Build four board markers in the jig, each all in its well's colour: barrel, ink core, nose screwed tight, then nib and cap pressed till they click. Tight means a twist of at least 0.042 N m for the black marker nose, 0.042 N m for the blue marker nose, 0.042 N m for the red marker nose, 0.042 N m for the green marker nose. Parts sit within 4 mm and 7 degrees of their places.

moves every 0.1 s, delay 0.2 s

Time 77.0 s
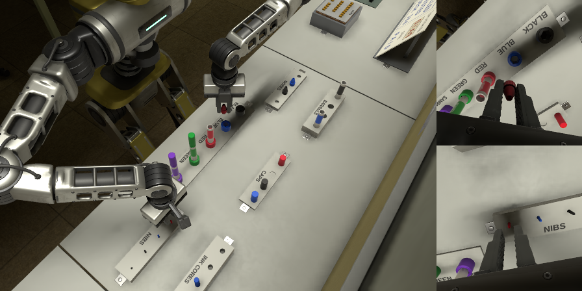C556 R471714331500600500440500420016e403637321 L504696405500600501600500509018e554629456

L485499485500483501500
L490501490499487500500
L495502495499493500500
L498501498500497500500
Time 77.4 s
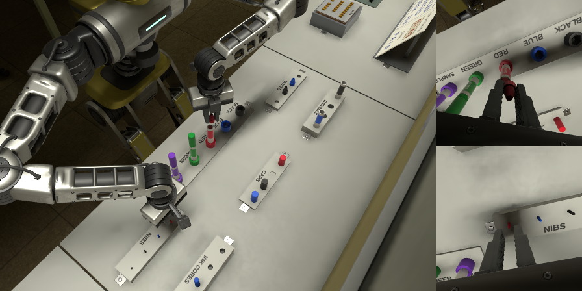C556 R471714331500600500440500420016e403637321 L498696398500600500594500533018e550629446

hold
hold
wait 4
L501500501
hold
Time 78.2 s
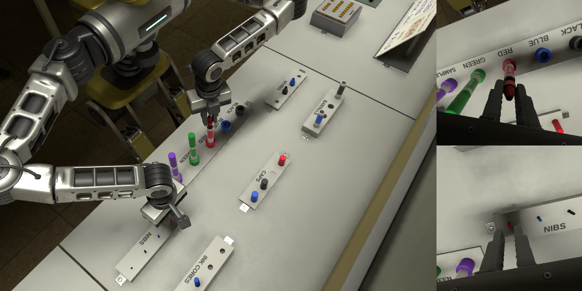C556 R471714331500600500440500420016e403637321 L497696397500600500593500536018e549630446

hold
hold
R500505500 L500504499
R500511500 L500508499
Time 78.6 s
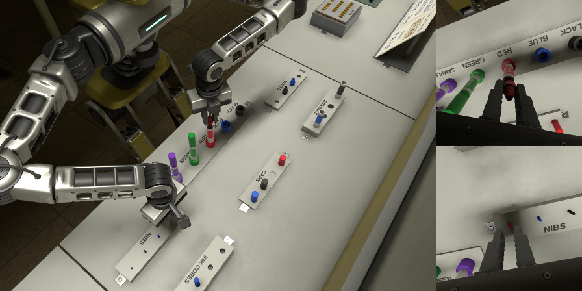C556 R471714331500600500440500420016e403637321 L497696398500600500593500536018e550630446

R500515500 L500508499
R500516500 L500507500
R500511500 L500506500
R500505500 L500505500
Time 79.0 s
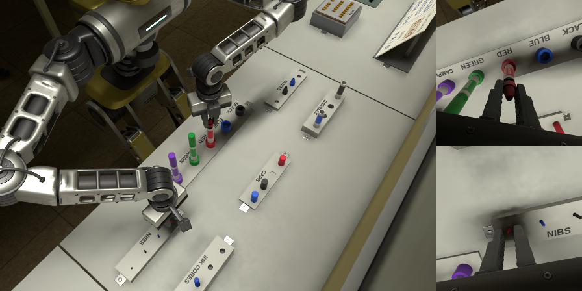C556 R471720331500600500440500420016e405639321 L497700397500600500593500536018e549631446

hold
hold
R500500500500500500484
hold
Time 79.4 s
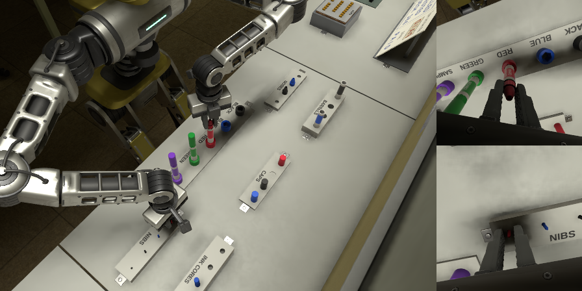C556 R471722331500600500440500420016e405639321 L497700397500600500593500536018e549632445

hold
hold
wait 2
L501502501500511500500
L501502501500524500500
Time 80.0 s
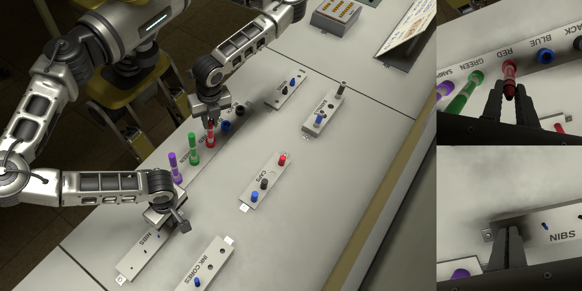C556 R471722331500600500440500420003e405639321 L497700397500600500593500536018e549632445

L500502501500537500500e499497499
L500502500500548499500
L501502500500554499500
L501502500501555500500
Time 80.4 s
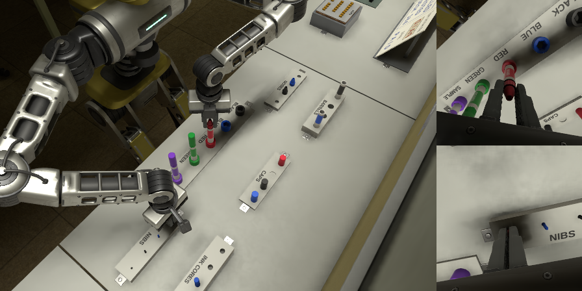C556 R471721331500600500440500420003e405639321 L497700397500600500599500484018e549631445

L501502500501555500500
L501502501500556500500
L501502501500556500500
L501502500500555499500
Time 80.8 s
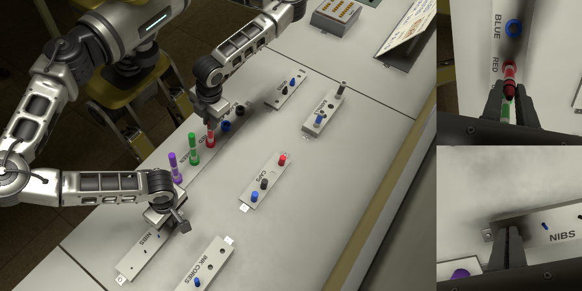C556 R471722331500600500440500420003e405639321 L497700397500600500555500416018e549631445

L501502500500555499500
L501502500500555500500e499497499
L501502500500555500500
L501502500500555499500
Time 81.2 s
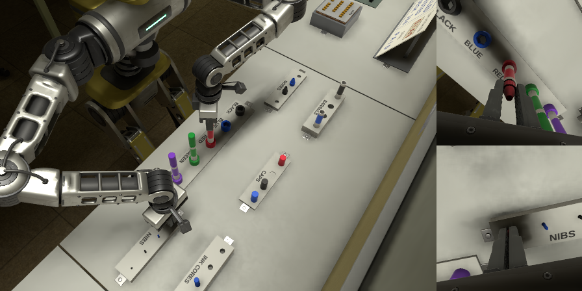C556 R471721331500600500440500420003e405639321 L497700397500600500476500403018e549630445

L501502500500555499500
L501502500500555500500
L501502500500555500500
L501502500500556500500
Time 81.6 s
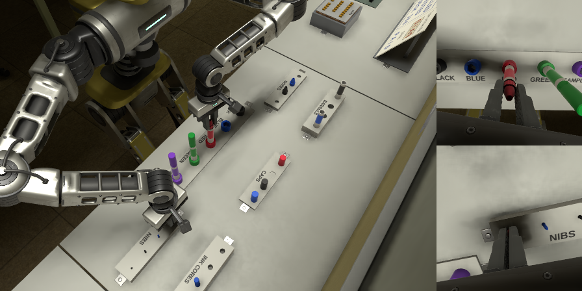C556 R471722331500600500440500420003e405639321 L497701397500600500412500452018e549630445

L500502500500556500500
L500502500500553500500
L500502500500543500500
L500502500500529500510
